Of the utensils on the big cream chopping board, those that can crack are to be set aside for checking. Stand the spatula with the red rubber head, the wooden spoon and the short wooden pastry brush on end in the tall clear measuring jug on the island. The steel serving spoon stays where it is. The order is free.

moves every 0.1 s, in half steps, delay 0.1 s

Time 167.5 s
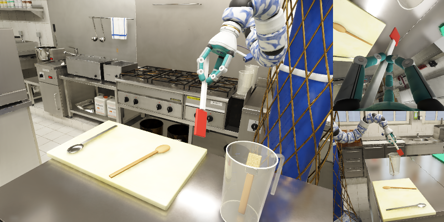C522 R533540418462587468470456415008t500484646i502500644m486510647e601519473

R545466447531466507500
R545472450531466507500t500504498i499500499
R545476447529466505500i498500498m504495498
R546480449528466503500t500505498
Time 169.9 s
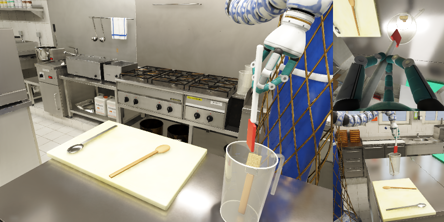C522 R559537387469595502542515410008t500484646i502501644m485510647e589479449

hold
hold
R500518500
R500540500
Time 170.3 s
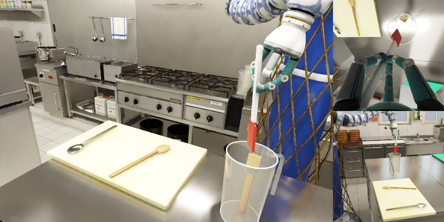C522 R560537387469595502542515410008t500484646i502501644m485510647e589479450

R498570501499500498500
R498590501
R497604500
R497606500e501566507
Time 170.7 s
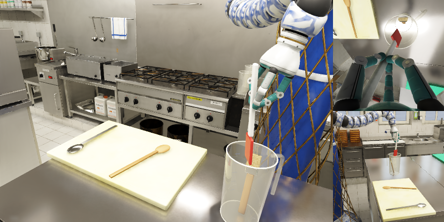C522 R559550387470595502542515410008t500484646i502501644m485510647e588485450

R497610502499500498500e499570506
R497610502t500505498i499500500e499570506
R498612504m504495498
R497608502499498498500
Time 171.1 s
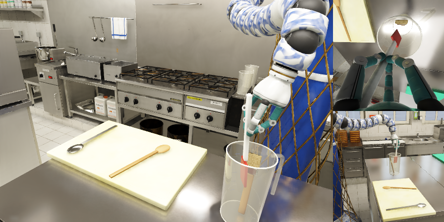C522 R558570387471596503542515410008t500484646i502501644m485510647e588497450

R498598501i499499499
R497584502
R500568500497500500500
R498552501
